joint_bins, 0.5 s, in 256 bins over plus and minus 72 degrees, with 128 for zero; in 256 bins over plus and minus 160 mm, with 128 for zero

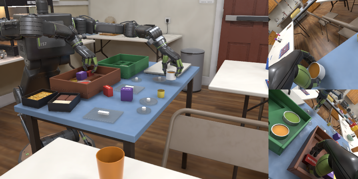R joints 98 -3 -99 122 -125 87 -75, 297 122 60, 1 -2 -100, 91 42 0, 31, tips 16 24 124, 24 70 125, 6 71 125, -10 43 56, -22 42 51. L joints 82 52 -79 71 -123 65 -133, 640 412 62, 1 0 -100, -92 -39 -1, 45, tips 15 -16 124, 24 -76 125, 6 -76 125, -10 -40 62, -21 -40 55. Torso joints 319. Base. Camera 1467 -537 417, -72 60 -34, 64 77 -1

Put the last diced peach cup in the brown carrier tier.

131 145 143 137 139 133 116 87 127 128 128 128 128 128 128 128 128 129 125 132 128 127 133 137 131 130 168 129 151 143 80 128 128 128 128 128 128 128 128 128 128 127 125 127 127 126 127 128 128 128
